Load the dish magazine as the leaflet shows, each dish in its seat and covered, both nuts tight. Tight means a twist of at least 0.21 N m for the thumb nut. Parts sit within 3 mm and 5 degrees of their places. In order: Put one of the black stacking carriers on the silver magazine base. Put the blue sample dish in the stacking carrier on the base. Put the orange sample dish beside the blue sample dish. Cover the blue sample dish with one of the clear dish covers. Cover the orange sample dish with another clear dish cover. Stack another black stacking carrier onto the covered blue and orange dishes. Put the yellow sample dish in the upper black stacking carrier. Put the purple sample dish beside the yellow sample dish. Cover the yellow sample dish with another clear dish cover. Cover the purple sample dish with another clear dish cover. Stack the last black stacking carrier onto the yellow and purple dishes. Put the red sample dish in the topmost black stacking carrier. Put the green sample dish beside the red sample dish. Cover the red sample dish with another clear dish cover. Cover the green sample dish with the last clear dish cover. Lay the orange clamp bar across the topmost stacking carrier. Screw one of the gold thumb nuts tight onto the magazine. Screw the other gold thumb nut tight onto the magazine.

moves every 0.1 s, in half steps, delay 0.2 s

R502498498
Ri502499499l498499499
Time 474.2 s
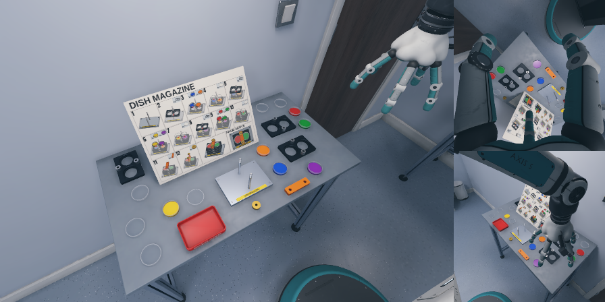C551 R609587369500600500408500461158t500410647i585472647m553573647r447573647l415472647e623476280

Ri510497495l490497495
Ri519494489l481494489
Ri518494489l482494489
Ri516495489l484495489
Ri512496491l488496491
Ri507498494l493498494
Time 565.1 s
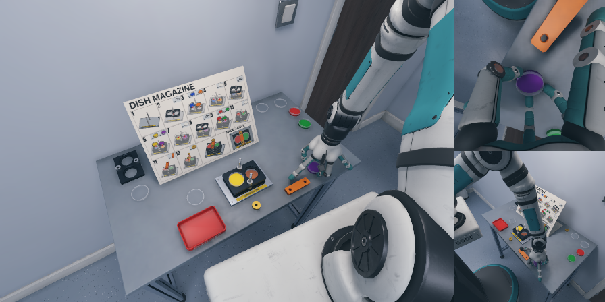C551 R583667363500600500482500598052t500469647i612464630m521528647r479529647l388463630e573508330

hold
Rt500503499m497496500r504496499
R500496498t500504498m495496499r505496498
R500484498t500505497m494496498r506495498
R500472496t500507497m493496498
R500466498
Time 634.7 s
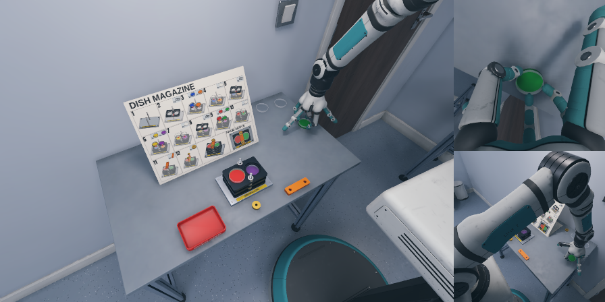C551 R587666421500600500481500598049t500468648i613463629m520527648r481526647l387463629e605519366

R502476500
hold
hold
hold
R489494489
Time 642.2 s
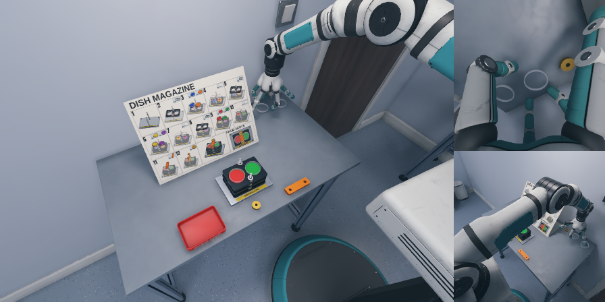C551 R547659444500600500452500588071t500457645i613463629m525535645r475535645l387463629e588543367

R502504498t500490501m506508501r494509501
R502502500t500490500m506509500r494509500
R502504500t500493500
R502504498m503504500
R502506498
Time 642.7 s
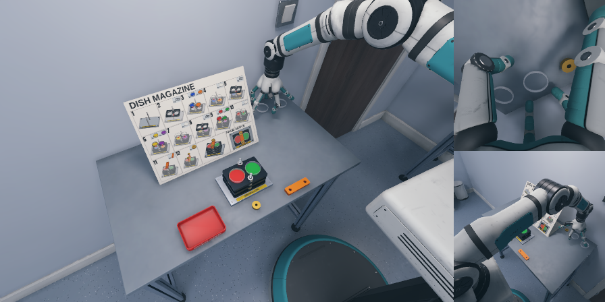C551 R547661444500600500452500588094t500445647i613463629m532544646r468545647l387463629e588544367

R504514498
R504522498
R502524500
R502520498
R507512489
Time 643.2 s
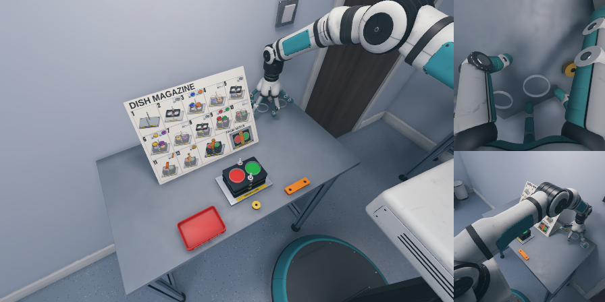C551 R547666444500600500452500588100t500442647i613463629m534547647r466547646l387463629e588547367

R512502482
R514496478
R515498476
R514498478
R512498482
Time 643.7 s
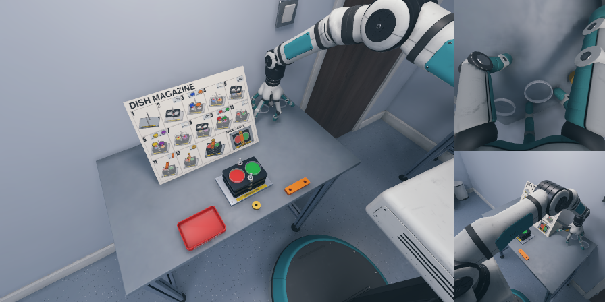C551 R549668440500600500452500588100t500442647i613463629m534547647r466547646l387463629e588545367

R502496500
R492498517
R487500526
R489498525
R494496515
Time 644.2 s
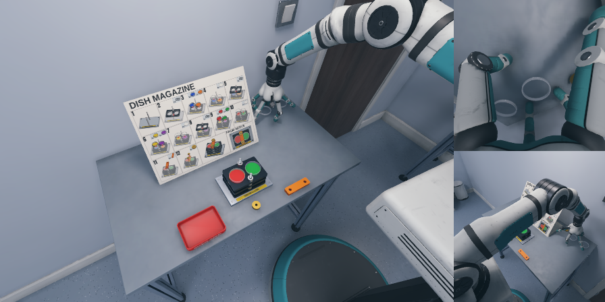C551 R549668440500600500452500588100t500442647i613463629m534547647r466547646l387463629e588544367

hold
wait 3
Rt500502500m499499500r501498500
Rt500505500m497496500r503495500
Rt500509500m495493500r505493500
Rt500511500m494491500r506491500
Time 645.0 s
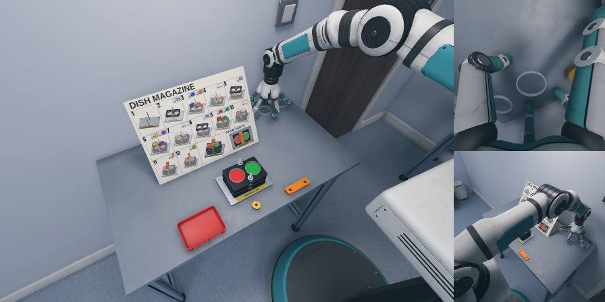C551 R547668443500600500452500588098t500443647i613463629m534547647r467546646l387463629e587549368

Rt500511498m493490498r507491498
Rt500508496m495493497r504494497
Rt500504500i499501501m498498500r502498500l501500501
Rt500502499i500501500m498498499r501498499
Rr501498500
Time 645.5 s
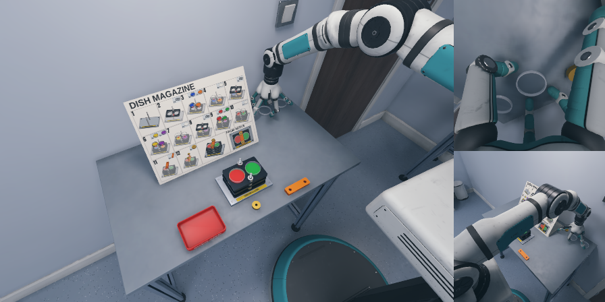C551 R547668443500600500452500588070t500458644i613463629m525535645r475535644l387463629e587549368

Rt500506498i498500501m496494498r504494498l501501501
Rt500510496i494501505m494492497r506491497l504502504
Rt500501497i501499499m499499497r501499497l499500499
Rt500500499i501500499m500499500r500500499l500500499
Rt500495500i504499497m503503499r497504499l498499498
Rl497499497
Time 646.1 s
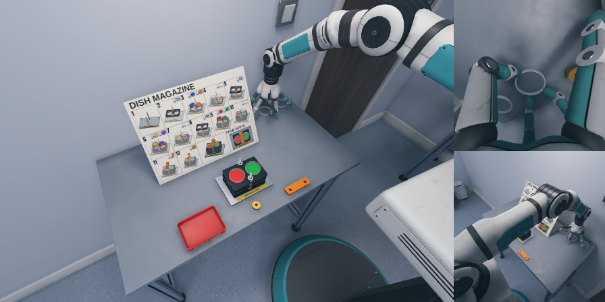C551 R547668443500600500452500588056t500464641i610464631m521529642r479529642l389464631e587549368

hold
Rm500501500l498499498
Rl498499498
hold
R502496500l499500499
R500482502500504500500
R500470504500508500500
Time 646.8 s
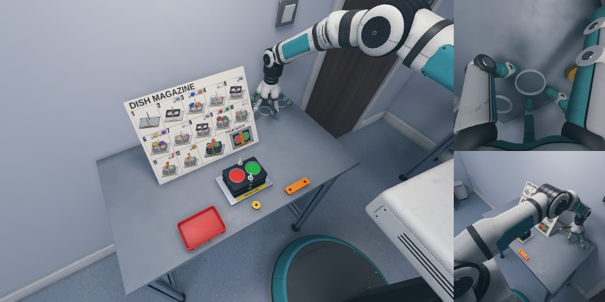C551 R547668443500600500452500588063t500461641i613463629m523532642r476532641l387463629e587549368

R500466504500508502500
R500472504500508500500
hold
R500494500500502500500
hold
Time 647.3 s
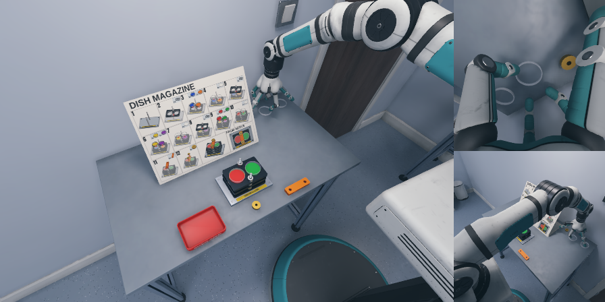C551 R546661445500600500458500591063t500461641i613463629m523532642r476532641l387463629e588545367

hold
R503508496
R505518493
R505528495
R504530498
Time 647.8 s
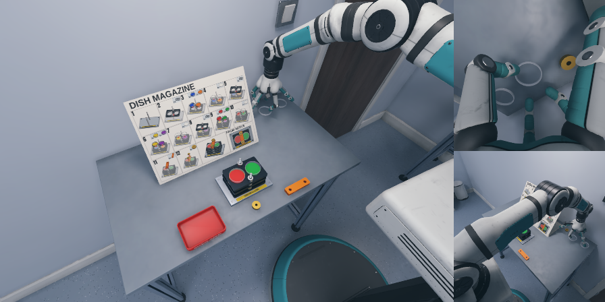C551 R546663444500600500458500591063t500461641i613463629m523532642r476532641l387463629e588546367

R504524498
R504514498
R502506498
hold
hold
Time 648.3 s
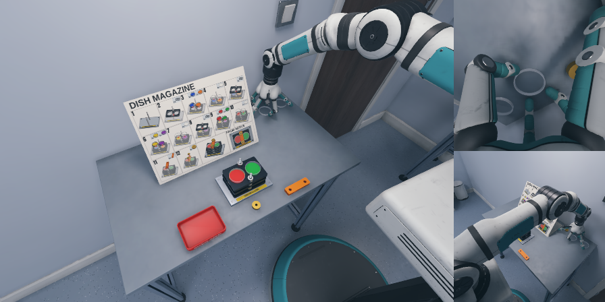C551 R547669444500600500458500591063t500461641i613463629m523532642r476532641l387463629e587551368

hold
R504500498t500504496m498497496r503497496
R504504498t500507492m496494492r505494492
Rt500510492m495492492r506492492
R502500500t500506497m500500499r500499500
Rt500501503i499500501m500500502r500500502l502500502
Rt500498504i497501503m500500502r501499501l504501504
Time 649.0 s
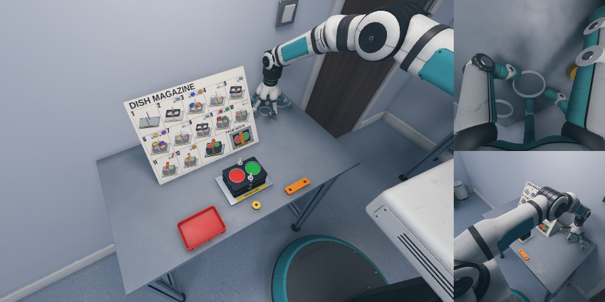C551 R547670444500600500458500591051t500467635i613463629m520527635r480528635l387463629e587551368

Rt500498502i495501504m498498499r502497498l505502505
R502502498t500500499i495502504m498497498
Rt500502498i496501503m498497497r502496497l503501503
Rt500504498i494502505r503496497l503501503
R504500498t500505498i494502505m498497498r503496497l504501503
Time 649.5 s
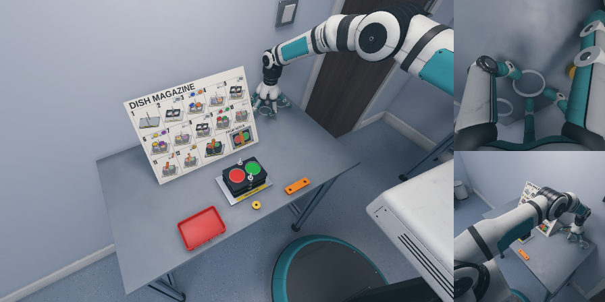C551 R547670444500600500458500591050t500467636i608465633m519527636r480527636l391465633e587552368

Rt500506498i494502505m498496498r503495497l504501503
R504498498t500506497i495502504l503501502
Rt500507496i496502503m497495497r504494496l501500501
Ri497501502l501500500
hold
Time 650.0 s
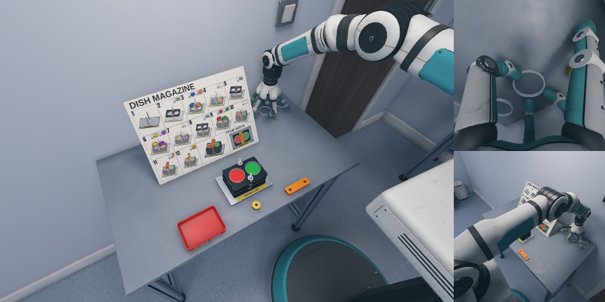C551 R547670444500600500458500591051t500467636i601467639m519527635r480527635l399467639e587551368

R502496500i498500501
hold
R502496498i498501501r503494497l497499498
R502494498
R502484498i498501501m498495498
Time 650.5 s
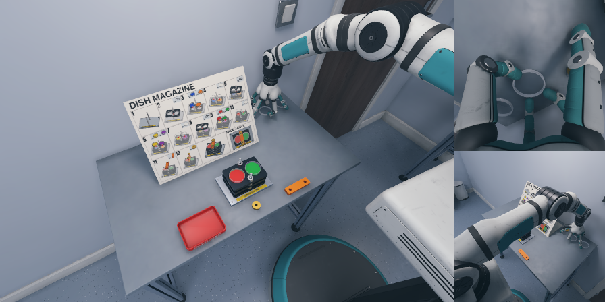C551 R547670444500600500458500591051t500467636i597468641m520527635r480527635l404469643e587551368

R502474500t500508496i497501501
R502468500
R504466498i497501502r503493497
R504478498i496501502
hold
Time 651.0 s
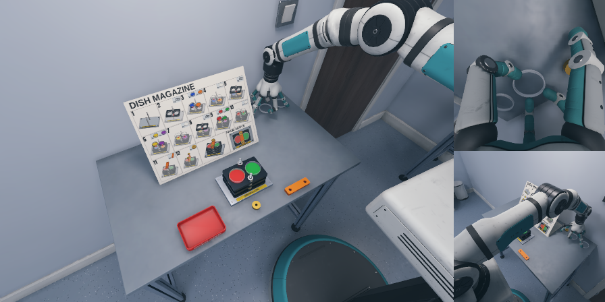C551 R547665444500600501458500591051t500467636i593470643m520527635r480527635l403468642e588547367

Ri498500501
Ri499500500
Ri503499498
Ri504499497
Ri507498496
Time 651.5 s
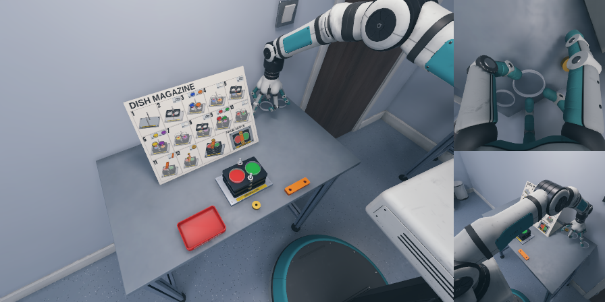C551 R547663444500600500458500591051t500467636i590471645m520527635r480527635l403468642e588545367

Ri507498496
Ri506498496
Ri506498496
Ri506498496
Ri506498496
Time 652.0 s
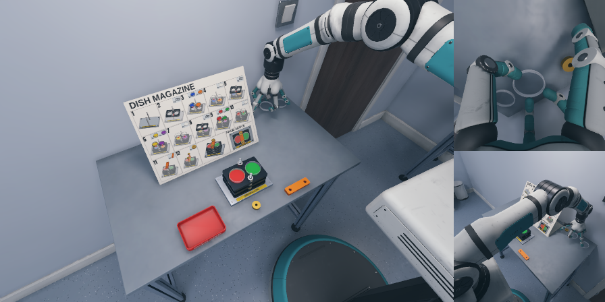C551 R547663444500600500458500591051t500467636i598468640m520527635r480527635l403468642e588545367

hold
hold
R510494483
R518490466500498500500
R530482444500494500500
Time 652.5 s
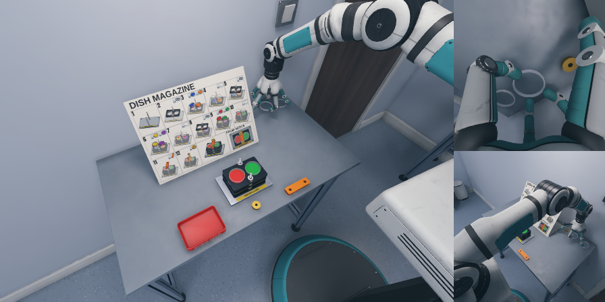C551 R547663443500600500458500591051t500467636i604466636m520527635r480527635l403468642e588545367

R539478423498492500500
R541476406498492500500
R536474397500492500500
R517470391500492500500
R495468392498490500500
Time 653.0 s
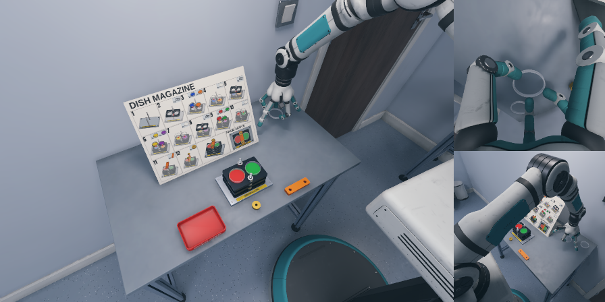C551 R555658424500600500453500588051t500467636i605466635m520527635r480527635l403468642e590525362

R475468394498488500500
R462468398498488500500
R452468403498490500500
R445468408498490500500
R439468411498488500500
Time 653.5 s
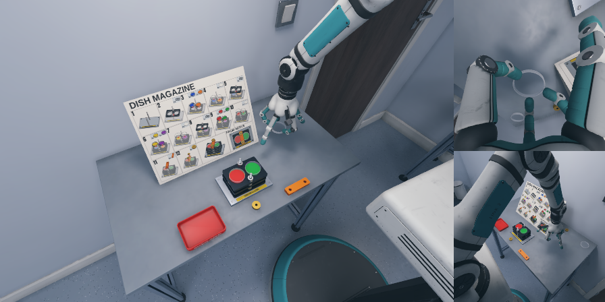C551 R550649395500600501444499583051t500467636i605466635m520527635r480527635l403468642e588506347

R435468413498488500500
R433468413500490500500
R433468415500490500500
R433468415498488500500
R433468415498488500500
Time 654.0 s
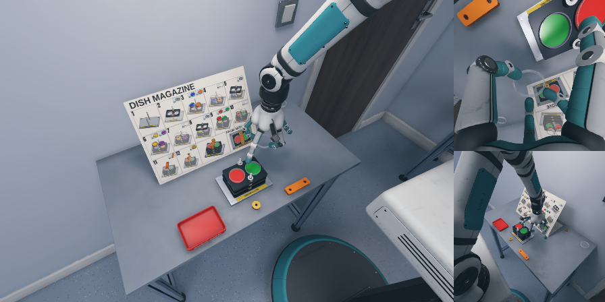C551 R531641371500600501436499577051t500467636i605466635m520527635r480527635l403468642e580498332

R433474415498490500500
R436486417498490500500
R450522437500492502500
R469556459500494502500
R486558482
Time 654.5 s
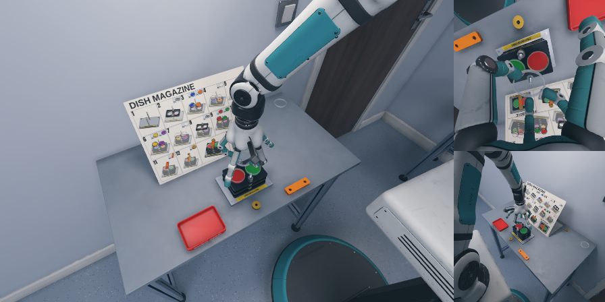C551 R513636348500600500429500570051t500467636i605466635m520527635r480527635l403468642e574496319

R499542494
R504520500
hold
hold
hold
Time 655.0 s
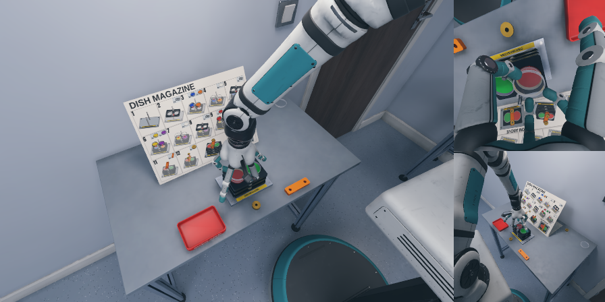C551 R510648344500600500427500569051t500467636i605466635m520527635r480527635l403468642e566503319

R502506498
R502514498
R502514500
R502510500
R504510500
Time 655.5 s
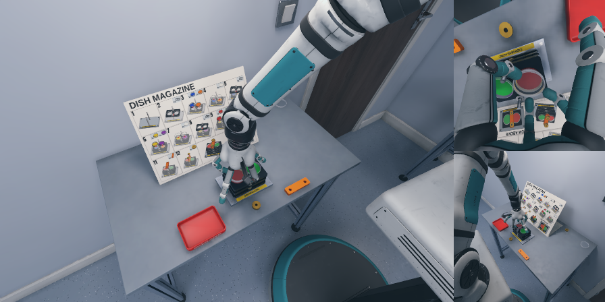C551 R509650344500600500427500569051t500467636i605466635m520527635r480527635l403468642e565504319

R504508498
hold
R502500500
R502498500
hold
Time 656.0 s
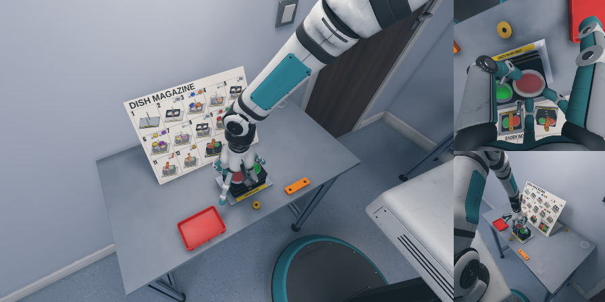C551 R510652344500600500427500569051t500467636i605466635m520527635r480527635l403468642e564506319

hold
Rt500506497i503499497m498496499r502495498
Rt500502499i501500499m499499499r501498499l499500500
Rt500499500i499500500m500500501r500500501
R502498500500498500500t500499501m501501501r500501501
Ri499500501m501501502r499501502
R504494500t500498502m501502502r499502502l501500501
R504482498t500495505i501500500m502503504r498503504l500500501
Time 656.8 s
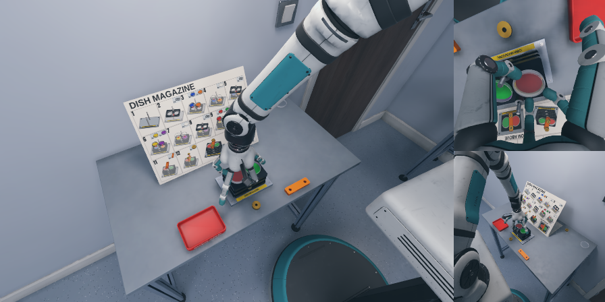C551 R509652344500600500427500568051t500466636i604466635m520527636r480527635l402468641e564506319

R504468500t500494508i503499498m504506508r496505508l495498496
R504444503t500492509i505499497m506508509r495507509l492497494
R512426513t500491505i505499496m506508506r494508506l488496491
R533430542500504500500i504499496
R555450570500508500500t500496500i503499497l494498495
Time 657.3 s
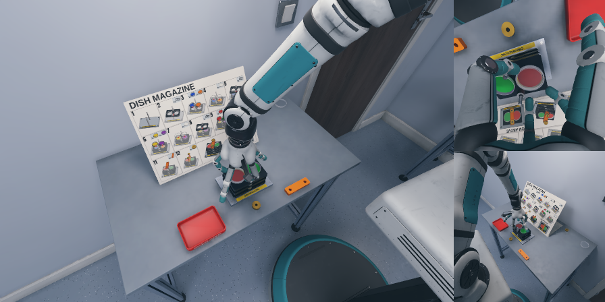C551 R510645345500600500427500568067t500459644i608465633m524534644r476534644l401468640e568502318

R565478589500508500500t500498500l496499497
R570504594500508498500i501499499l496499497
R570516596500508498500i501500500l496499496
R570516596500510500500l496499496
R568516597502510500500
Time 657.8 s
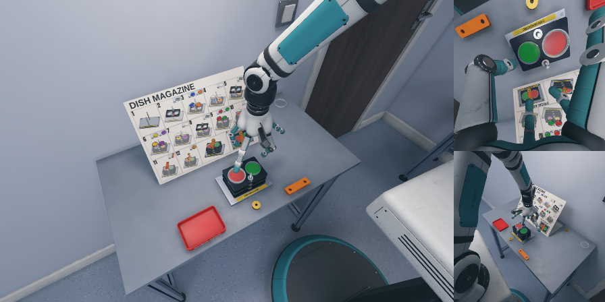C551 R522635361500600500430500572079t500452646i612464629m528538646r472539646l391465633e579495326

R566516599502508500500
R562516601502508500500
R561518602502510500500
R557516604500510500500
R553516606500508500500
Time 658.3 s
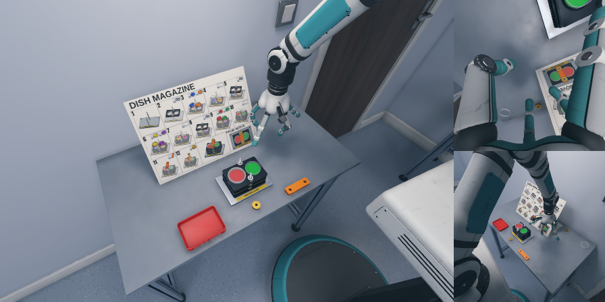C551 R542640392500600500437500578080t500452646i613464629m528538646r472539646l390465632e586500341

R549516609502508500500
R547516609502510500500
R545516609502510500500
R543516610502508500500
R541516610502508500500
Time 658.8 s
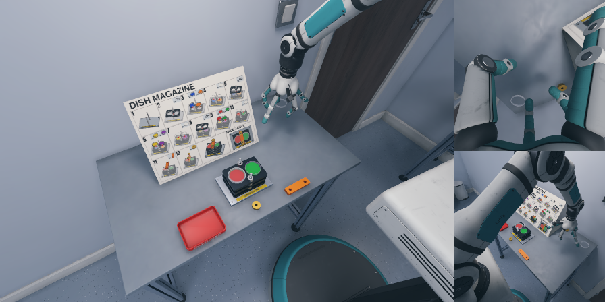C551 R556645422500600499444501583080t500452646i613464629m528538646r472539646l390465632e592513356

R541518606502508500500
R535530588502508500500
R526542563502506500500
R514542533
R503534510
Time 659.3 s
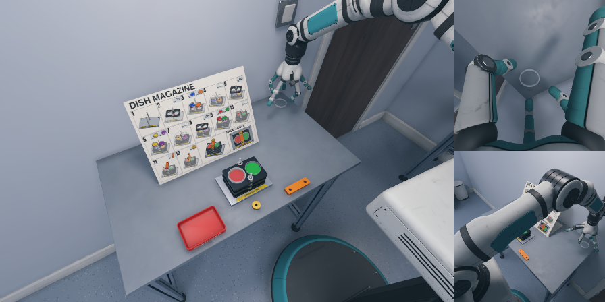C551 R567652451500600499451501587080t500452646i613464629m528538646r472539646l390465632e598535370

R500518500
hold
R502498498
hold
R502500498
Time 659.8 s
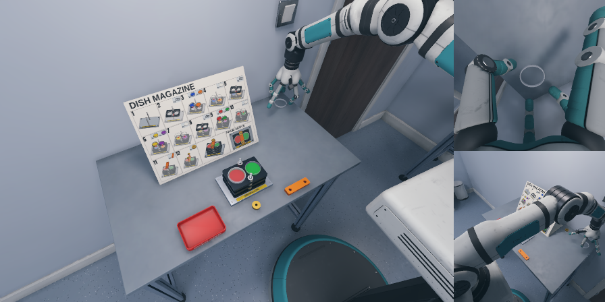C551 R568659455500600500452500588080t500452646i613464629m528538646r472539646l390465632e599545372

R502508498
R502518498
R502526498
R502532500
R502528498
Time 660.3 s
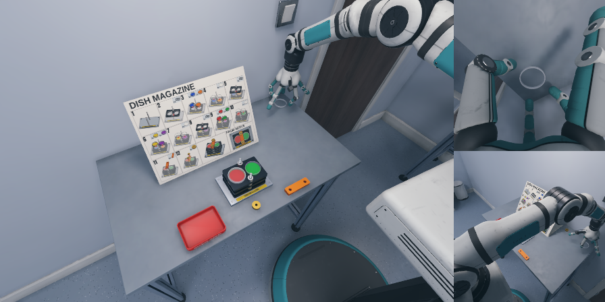C551 R568662455500600500452500588080t500452646i613464629m528538646r472539646l390465632e599547372

R502518498
R503506494
R507500489
R509496489
R507498489
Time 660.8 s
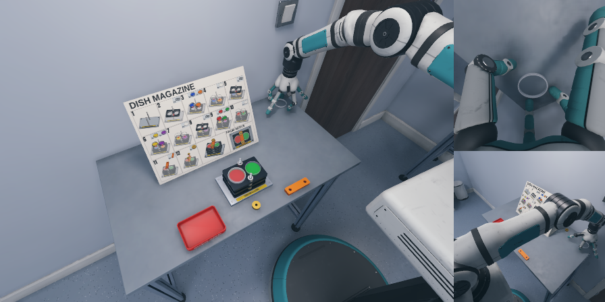C551 R568668455500600500452500588080t500452646i613464629m528538646r472539646l390465632e598552373

R502498498
R497498508
R495498513
R495498511
hold
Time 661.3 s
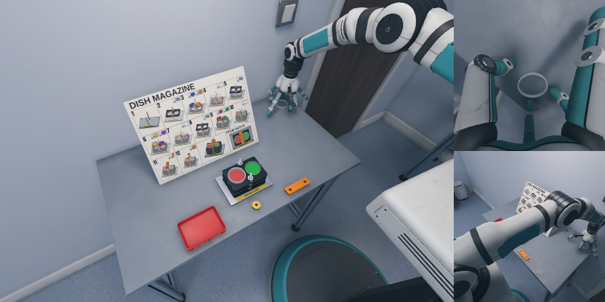C551 R569668454500600500452500588080t500452646i613464629m528538646r472539646l390465632e599551373

hold
R502498498
hold
Rt500501500m499499500r501499500l497499497
Rt500504500m497496499r503497500
R502498500
Rt500504499m497497498r502497499
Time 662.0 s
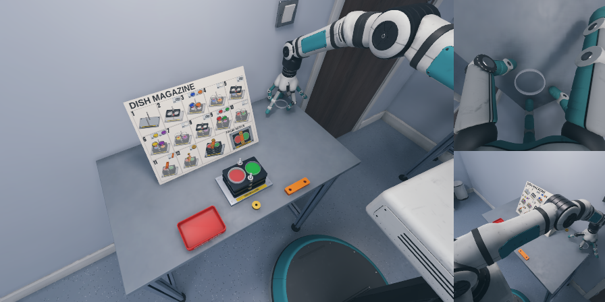C551 R568668456500600500452500588079t500453646i613464629m528538646r472539646l390465632e598553373

Rt500504496m497496496r502496497
Rt500502500m499499500r501498500
Rt500505499i498500501m498496499r503496499l499499498
Rt500502497i500499500m500499498r501498497l497499497
Rt500503498i499500500m498497498r502497498l497499498
Rt500505498i495502504m497496498r503496498l499500499
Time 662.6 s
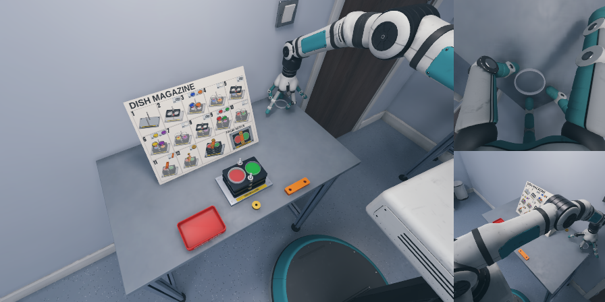C551 R568668456500600500452500588064t500460645i612464630m523532644r476533645l391465633e598554373

Rt500499500i501500500m500500499r500500499l497499497
Rt500502498i501500500m499499498r501498498l499500499
Rt500497500i503499497m502503500r499502499l498499498
Rt500498500r499502500
R502498500
R500498500l499500499
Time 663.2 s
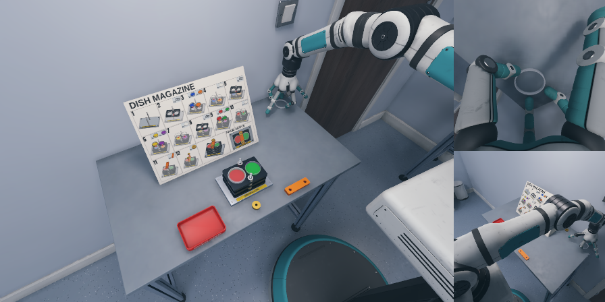C551 R568668456500600500452500588059t500462641i612464630m522530641r478530641l388464630e598554373

hold
hold
hold
R502502500
R502506500
R502504498
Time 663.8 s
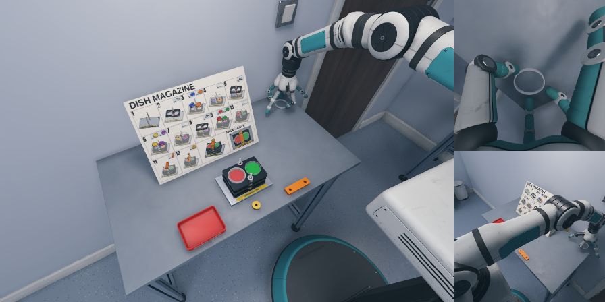C551 R567668456500600500452500588063t500460642i612464629m523532641r477532642l387464629e598554373

hold
hold
hold
R502502498t500504495m498497496r502498496
R502506498t500508491m496495492r504495492
Rt500510492m494492492r505492492
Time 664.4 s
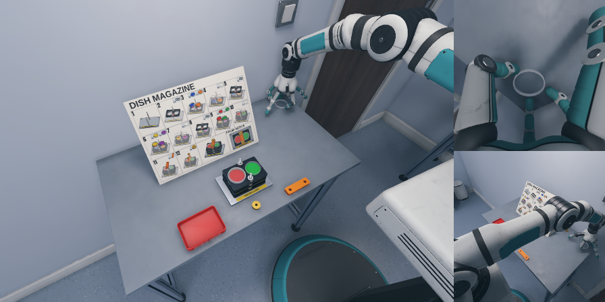C551 R567669456500600500452500588063t500461642i612464629m523532641r477532641l387464629e598555373

Rt500506498m500500501r500500501
Rt500500504i499500501m500500503r500500503l503501503
Rt500498504i498501502m500500503r500500503l505501504
Rt500499500i497501503m498497498r502497498l506502505
Rt500501499i497501503l506502505
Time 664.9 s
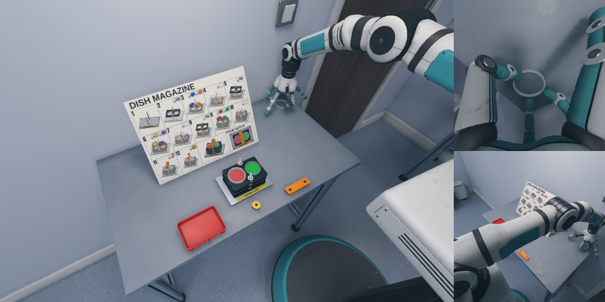C551 R567669456500600500452500588051t500469636i612464629m520528638r480528638l388464630e598556373

R504502498t500501498i496501503m499498498r502497497l505502504
Rt500502498i495501504m500500499l505501504
Rl504501503
Ri497501503r501498499
R502498498t500503499i497501503m500500501r500498499
